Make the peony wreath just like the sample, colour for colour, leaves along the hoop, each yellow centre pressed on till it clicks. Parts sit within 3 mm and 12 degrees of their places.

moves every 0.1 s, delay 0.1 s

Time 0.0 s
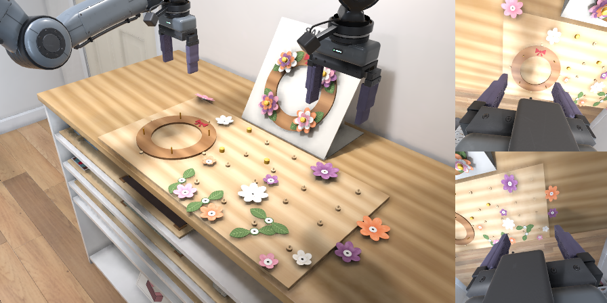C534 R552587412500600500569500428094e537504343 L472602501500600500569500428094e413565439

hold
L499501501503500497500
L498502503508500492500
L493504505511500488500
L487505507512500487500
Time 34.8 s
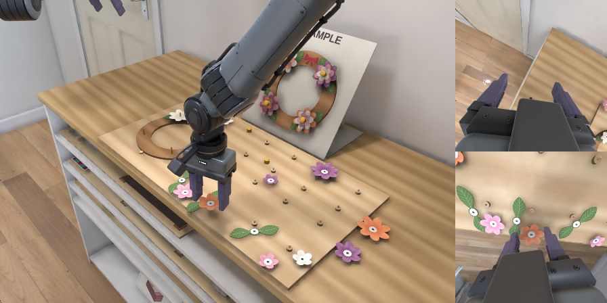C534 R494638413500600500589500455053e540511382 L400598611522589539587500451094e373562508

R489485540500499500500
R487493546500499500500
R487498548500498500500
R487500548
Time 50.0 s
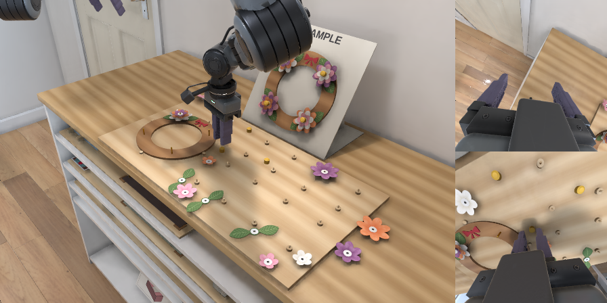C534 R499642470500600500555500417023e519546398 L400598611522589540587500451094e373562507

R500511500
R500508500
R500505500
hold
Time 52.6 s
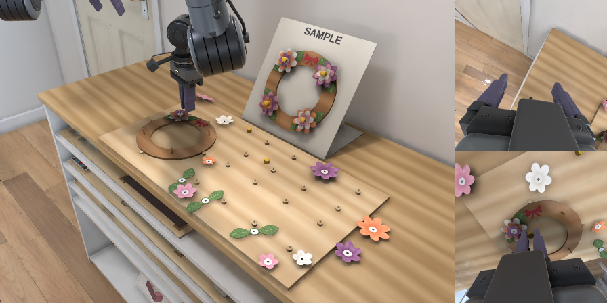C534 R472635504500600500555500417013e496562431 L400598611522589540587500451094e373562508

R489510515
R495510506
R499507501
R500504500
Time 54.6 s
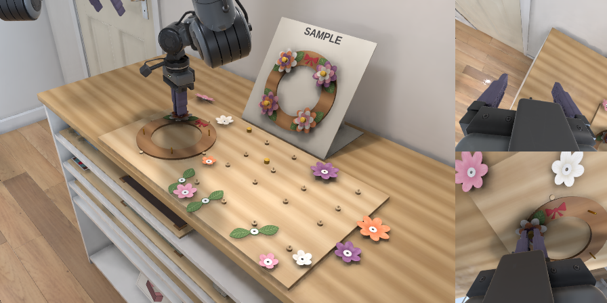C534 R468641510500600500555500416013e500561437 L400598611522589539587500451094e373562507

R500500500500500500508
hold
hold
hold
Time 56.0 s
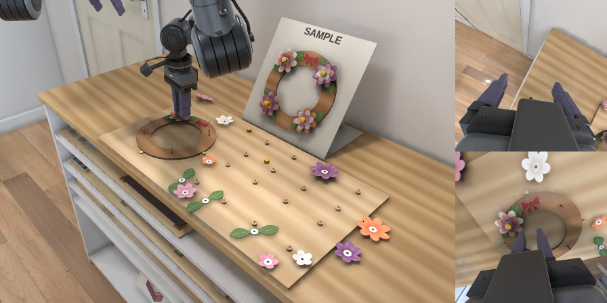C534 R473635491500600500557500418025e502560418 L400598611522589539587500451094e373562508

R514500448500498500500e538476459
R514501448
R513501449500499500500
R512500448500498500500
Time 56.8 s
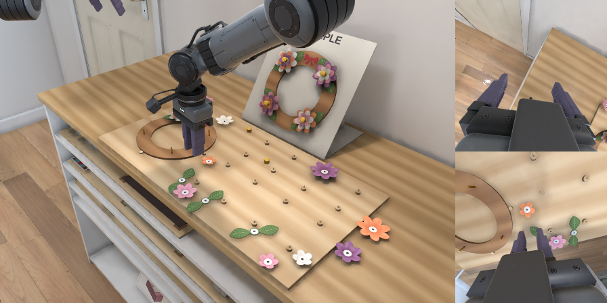C534 R484635445500600500560499420025e533530390 L400598611522589539587500451094e373562508

R513501449501498500500
R512504455
R510507463500499500500
R507510474500499500500
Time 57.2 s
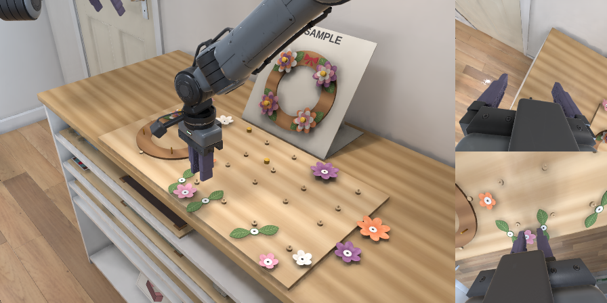C534 R490637425500600500562500422025e538517384 L400598611522589539587500451094e373562508

R504512483500499500500
R502510492
R500506498
R500503500
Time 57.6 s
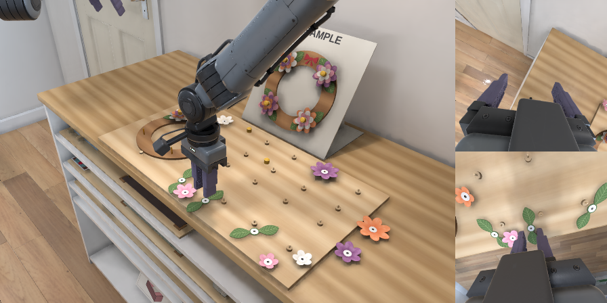C534 R491641420500600500563500422025e538517383 L400598611522589539587500451094e373562507

R500502501
hold
hold
hold
R500507500
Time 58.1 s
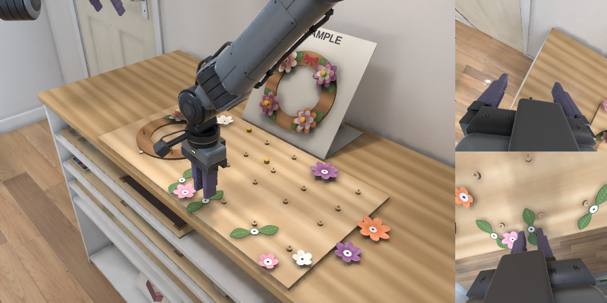C534 R491641420500600500563500422025e537518384 L400598611522589540587500451094e373562507

R500513501
R500514501
R500512500
R500508500
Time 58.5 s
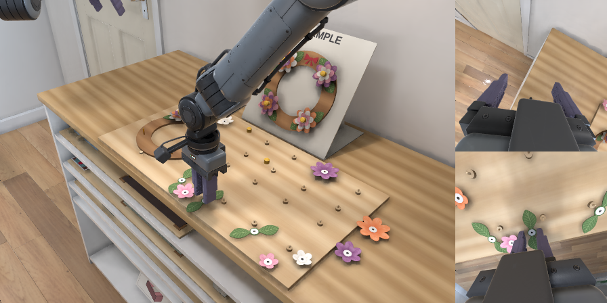C534 R491646420500600500563500422025e535522384 L400598611522589540587500451094e373562507

R500505500
hold
hold
R500500500500500500487
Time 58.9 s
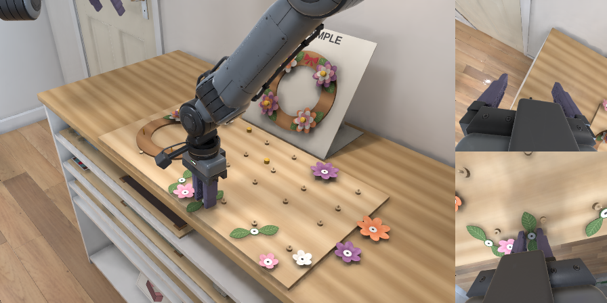C534 R491648420500600500563500422025e534523384 L400598611522589540587500451094e373562507

hold
hold
hold
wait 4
R500493500
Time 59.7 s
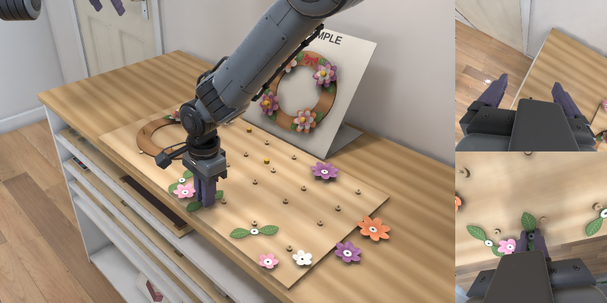C534 R491648420500600500563500422015e534523384 L400598611522589540587500451094e373562507

R500485501500499500500e509490502
R500477507500496500500
R500473515500493500500
R499478528500490500500
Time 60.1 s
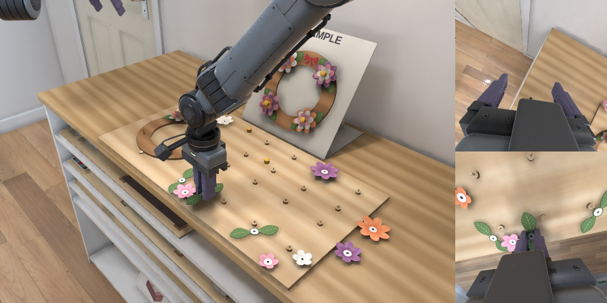C534 R491641423500600500566500425015e539517385 L400598611522589540587500451094e373562507

R499486539500488500500
R499493545500487500500
R500497545499486500500
R499499546499486501500
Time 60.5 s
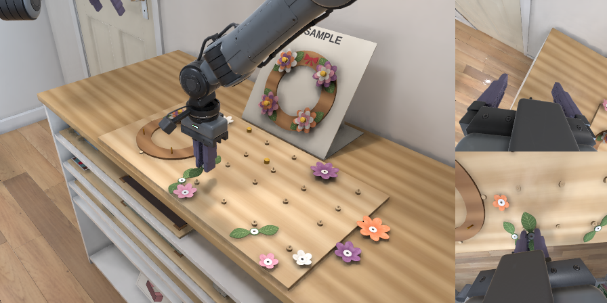C534 R491635440500600500579500439015e538524391 L400598611522589540587500451094e373562507

R499500547500487501500
R500501546500487500500
R499500546500487500500e491529533
R499500546500487500500e491527537
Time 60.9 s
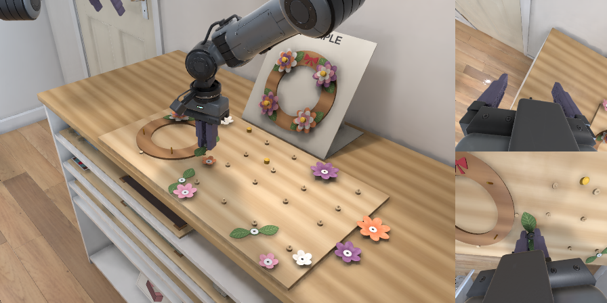C534 R490635461500600501590501456015e534537403 L400598611522589540587500451094e373562507

R500501545499487500500e489524538
R499502542499487500500
R499504538500487500500
R500508528500487500500
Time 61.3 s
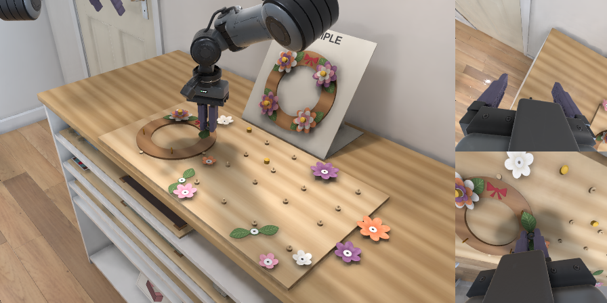C534 R490636480499600500597501476015e530546419 L400598611522589540587500451094e373562507

R500510517500489500500
R499510507500492500500
R500507502500494500500
R500504500
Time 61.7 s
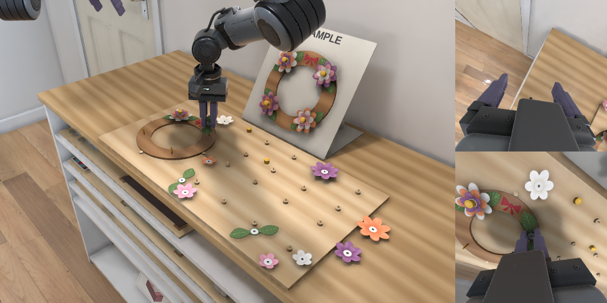C534 R490640487499600499600500491015e529547424 L400598611522589540587500451094e373562507

R500502500501499500500
hold
hold
hold
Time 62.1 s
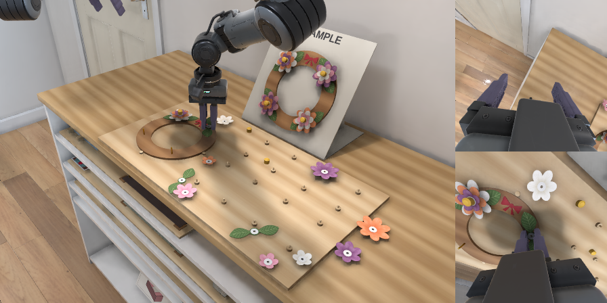C534 R490640487499600500600501493015e529547424 L400598611522589540587500451094e373562507

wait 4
R500501500
R500502500500501500500
R500504500
R500505500
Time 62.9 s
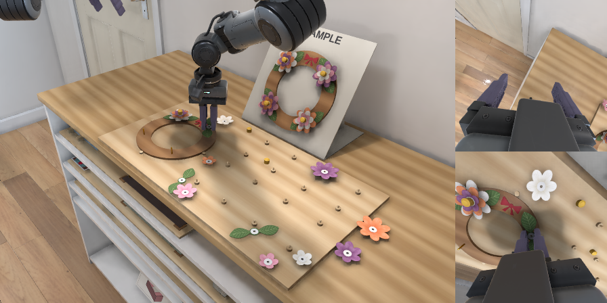C534 R490641487499600500600501492015e529547424 L400598611522589540587500451094e373562507

R500505500
R500506500
R500506500
R500505500
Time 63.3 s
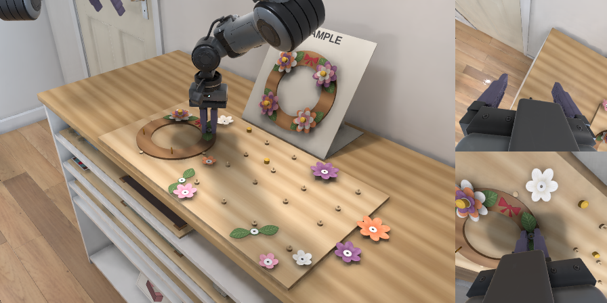C534 R490644487499600500600501492015e528547424 L400598611522589540587500451094e373562507

R500505500
R500505500
R500505500500500500515
R500504500500500500507
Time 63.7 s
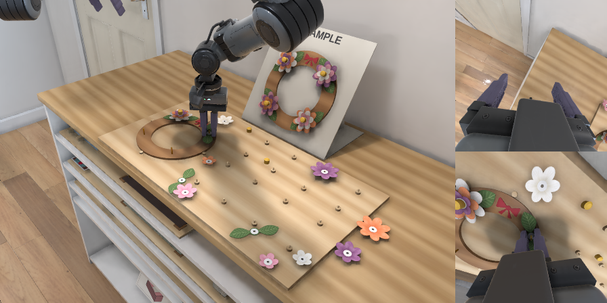C534 R490646487499600500600501492015e528548424 L400598611522589540587500451094e373562507

hold
R500500500
hold
hold
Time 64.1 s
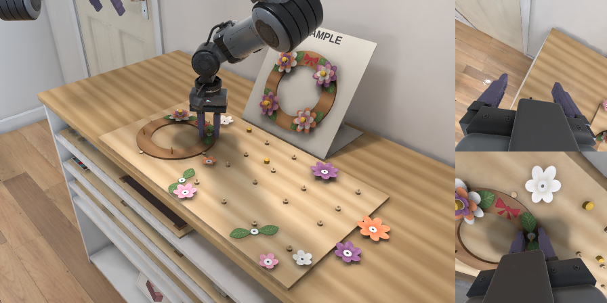C534 R490647487499600500600501492022e528548424 L400598611522589540587500451094e373562507

hold
hold
R500493500
R501485499500501500540
R507478496500503500540
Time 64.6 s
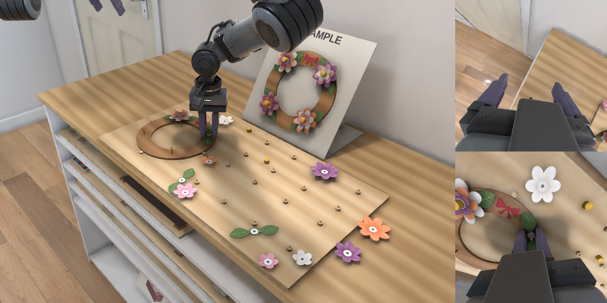C534 R490645487499600500600501492022e529547424 L400598611522589540587500451094e373562508

R514476492499505500540
R528482485499508500540
R538489480500510500540
R544495476500511500530
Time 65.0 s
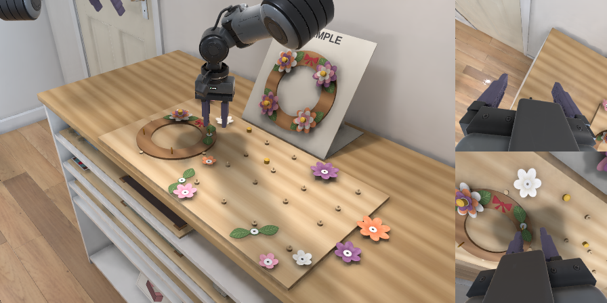C534 R499636482499600500598500482052e535541416 L400598611522589540587500451094e373562508

R544499477500511500500e520473478
R543500477500511500500
R544500476500511500500
R543500475500511500500
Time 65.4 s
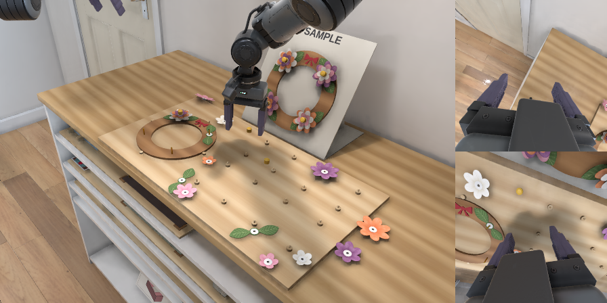C534 R519635471499600500594501465075e542529406 L400598611522589540587500451094e373562508

R543500476500511499500
R544500477500511499500
R544500476500511500500
R544500476500510500500
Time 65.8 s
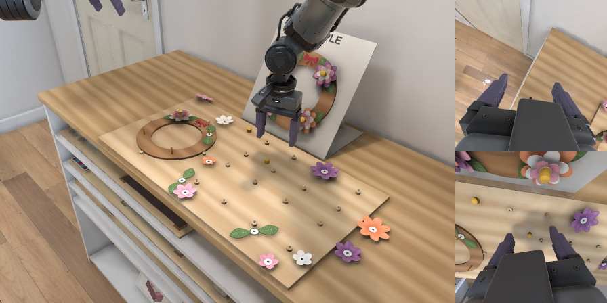C534 R538635460500600500586500450075e547519400 L400598611522589539587500451094e373562507

R542501477500510500500
R539503479500511500500
R534505481500511500500
R525508486500510500500
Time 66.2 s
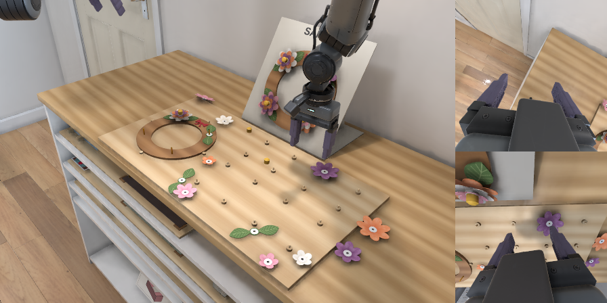C534 R556636450500600500577500436075e548514397 L400598611522589539587500451094e373562507

R516510491500508499500
R507509496500505500500
R502506499500503500500
R501503500
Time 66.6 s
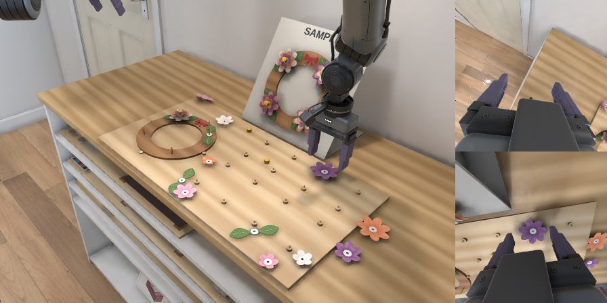C534 R563640447500600500570500428075e547516398 L400598611522589539587500451094e373562507

hold
hold
hold
hold
R498504496
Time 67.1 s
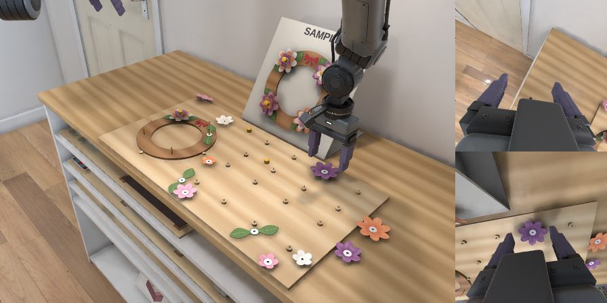C534 R563640447500600500569500428075e547516398 L400598611522589540587500451094e373562507

R497509492
R497511494
R499510498
R499508501
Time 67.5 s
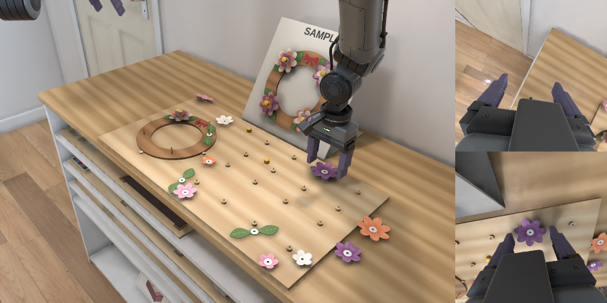C534 R562644445500600500569500428075e546518398 L400598611522589540587500451094e373562507

R500505500
R500502500
R500501500
R500501500500500500489
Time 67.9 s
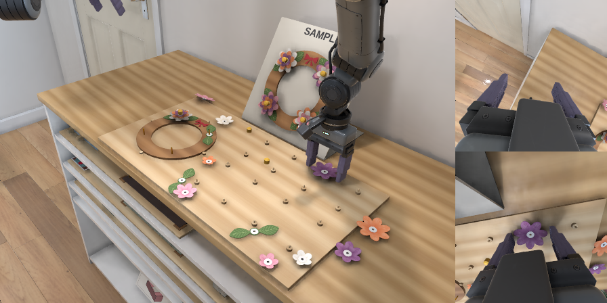C534 R562646445500600500569500428075e545520398 L400598611522589540587500451094e373562507

R500500500
hold
hold
hold
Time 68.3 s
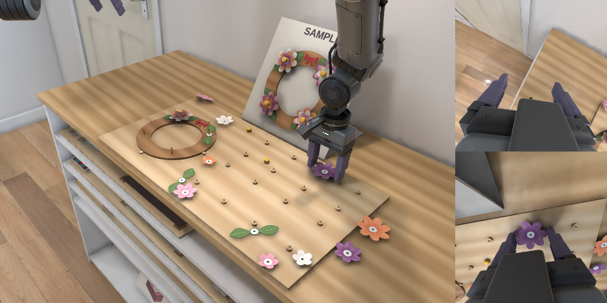C534 R562646445500600500569500428066e545520398 L400598611522589540587500451094e373562507

hold
R500493500
R499485501
R494478504
R484476509
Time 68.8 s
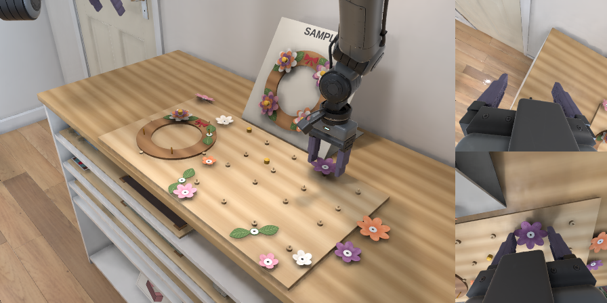C534 R560640446500600500569500428066e547515396 L400598611522589539587500451094e373562507

R473481516
R463488522e501502503
R457495525
R457499525
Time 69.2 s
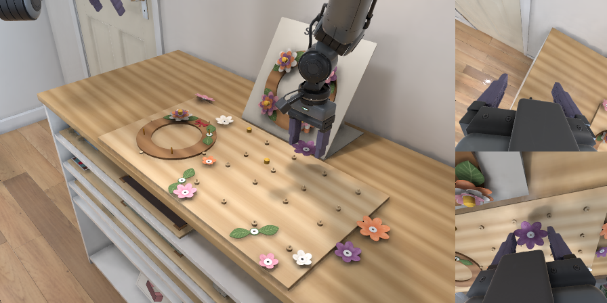C534 R545634454500600500569500428066e548515397 L400598611522589539587500451094e373562508

R457500524
R458500524
R458500525500501500500
R457501525
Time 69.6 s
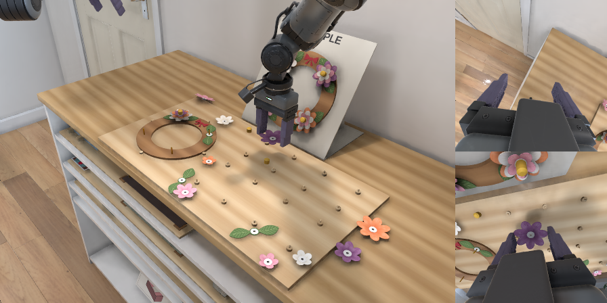C534 R526634465500600500569500427066e543526401 L400598611522589540587500451094e373562508

R457501525
R458500525
R458500524e483526523
R458501524
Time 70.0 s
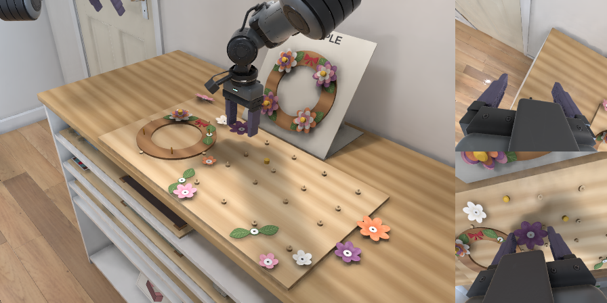C534 R507634476500600500569500427066e535539410 L400598611522589540587500451094e373562508

R461502523
R466504519
R475508514
R484511509
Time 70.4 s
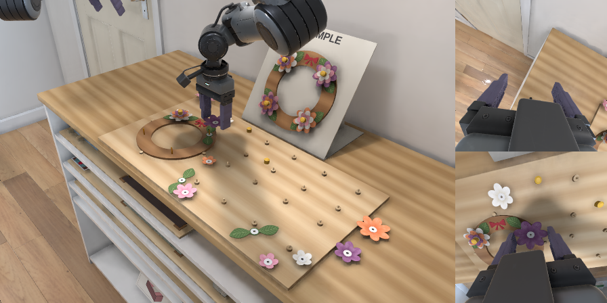C534 R492636485500600500569500427066e527548419 L400598611522589540587500451094e373562507

R492509505
R498506501
R500504500
hold
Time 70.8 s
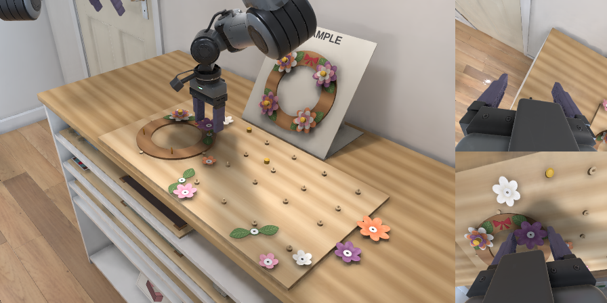C534 R490639486500600500569500427066e525549420 L400598611522589540587500451094e373562508

hold
R501500500
hold
hold
hold
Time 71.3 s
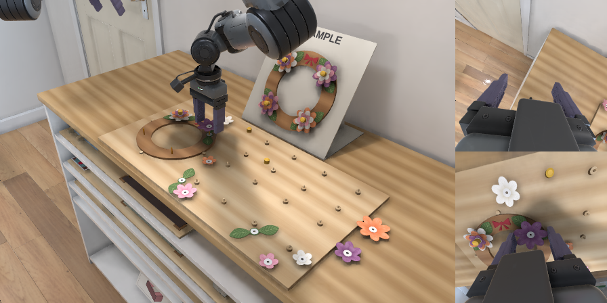C534 R490639486500600500569500427066e525549420 L400598611522589540587500451094e373562508

R500502500
R500503500
R499504500
R499505500
R500506500
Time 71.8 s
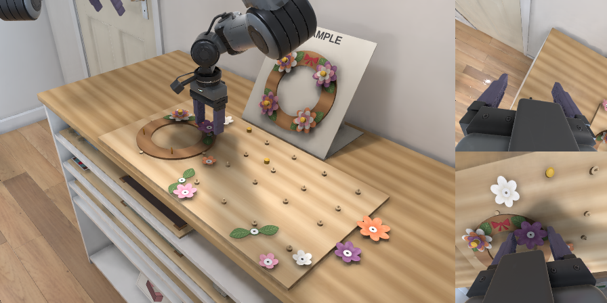C534 R490641486500600500569500427066e525550420 L400598611522589540587500451094e373562508

R500506500
R500505500
R500505500
R500505500500500500508
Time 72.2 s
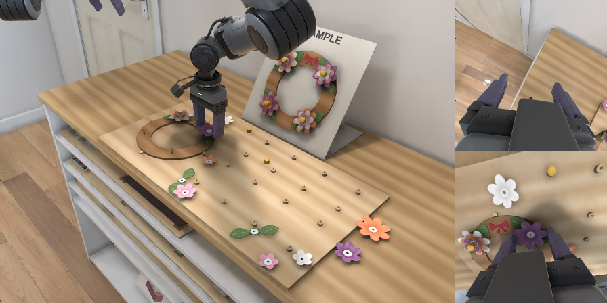C534 R490643486500600500569500427066e525550420 L400598611522589540587500451094e373562508

R500504500
hold
hold
hold
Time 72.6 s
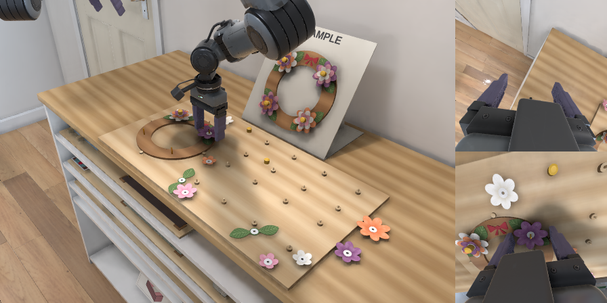C534 R490645486500600500569500427074e524550421 L400598611522589540587500451094e373562508

hold
R500492500
R500485498500500500488
R498481489e506495491
R496481478500501500500
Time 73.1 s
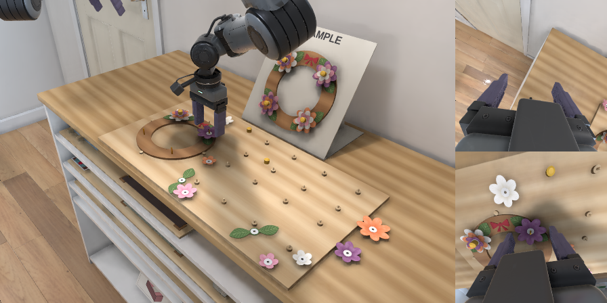C534 R490639484500600500569500427067e526549419 L400598611522589540587500451094e373562508

R494486466
R492493458500501500500
R491498454
R491500453500501500500
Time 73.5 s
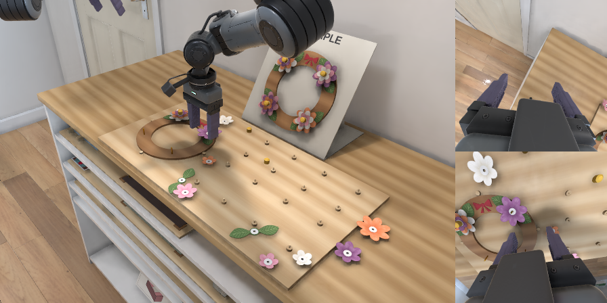C534 R487635467500600500568500426062e530542405 L400598611522589539587500451094e373562508

R491500453500502500500
R491500454
R492500454
R492500455500501500500e512476485
